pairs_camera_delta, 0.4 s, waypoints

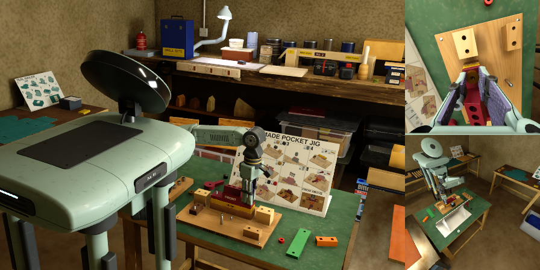R 181 238 1463, -2 93 36, -65 26 -71, 25. Base. Camera 1691, 2 -93 -36

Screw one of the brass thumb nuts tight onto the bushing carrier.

position x=+0 y=-1 z=+0 rotation rx=-0.1 ry=+3.4 rz=+1.3 grip=+15 | base forward=+0 left=+0 turn_left=+0.0
